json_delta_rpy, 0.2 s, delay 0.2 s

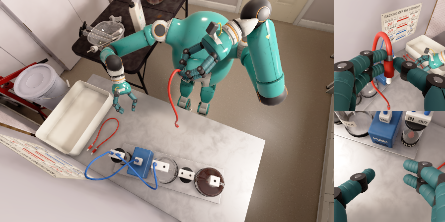R 517 -238 276, 53 28 -80, 47 -88 0, 40, tips 0 -29 146, 12 28 147, -12 28 147. L 452 43 610, 69 -61 -39, -67 -74 -4, 8, tips 0 13 145, 12 -11 146, -12 -13 147. Base. Camera 746 148 1006, -35 -24 -90, -37 92 -10

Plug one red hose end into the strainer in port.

{"left": {"position": {"x": -0.5, "y": -1.5, "z": 1.5}, "grip": 0.00}}
